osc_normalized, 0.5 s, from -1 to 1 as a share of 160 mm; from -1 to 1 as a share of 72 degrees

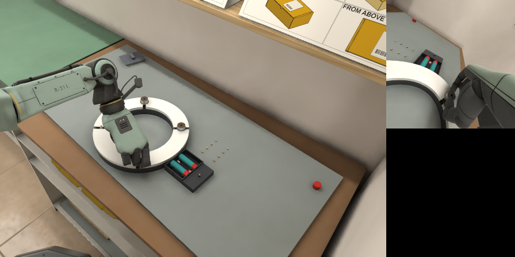R 480 -86 808, 1 -1 -100, -23 -97 0, 9, tips 22 36 129, 24 74 130, 8 54 76, -13 52 67. Base. Camera 168 -549 1510, 53 45 -72, 68 -73 5

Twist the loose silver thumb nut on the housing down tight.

[0.006, 0.020, -0.001, 0.002, -0.004, -0.514, 1.00, 0.000, 0.000, 0.000, 0.000, 0.000, 0.000, 0.000, 0.000, 0.000, 0.000, 0.000, 0.000, 0.000, 0.000, 0.000]
